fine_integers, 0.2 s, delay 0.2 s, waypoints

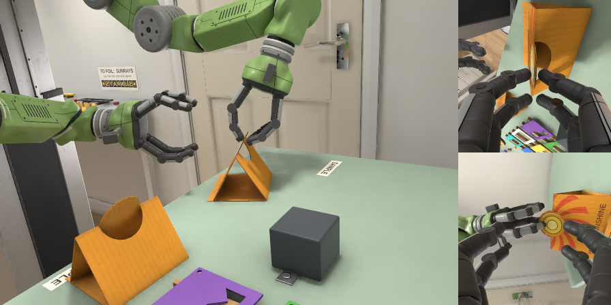R 309 4 934, 99 12 -10, -10 -1 -99, 71, tips 19 -44 147, 18 44 147, -18 44 147, -18 -44 147. L 418 17 912, -36 -29 -89, 91 11 -41, 7, tips 18 11 146, 18 -12 146, -18 -10 145, -18 10 145. Base. Camera 585 -640 1114, -28 90 -32, 96 26 -9
30886,429,93405,-13422,11870,-10725,7128,1856,-4375,14659,1842,4353,14683,-1842,4402,14688,-1842,-4391,14676,41763,1685,91203,-19053,-22700,7119,738,1846,1133,14558,1842,-1206,14589,-1842,-1014,14521,-1842,1017,14520,0,0,0

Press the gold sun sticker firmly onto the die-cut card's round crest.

30924,374,93492,-13484,11914,-10730,7144,1862,-4357,14655,1842,4391,14684,-1842,4439,14689,-1842,-4429,14677,41719,1738,91293,-19082,-22718,7168,1226,1846,1378,14591,1842,-1451,14626,-1842,-1420,14644,-1842,1423,14642,19,-34,-7
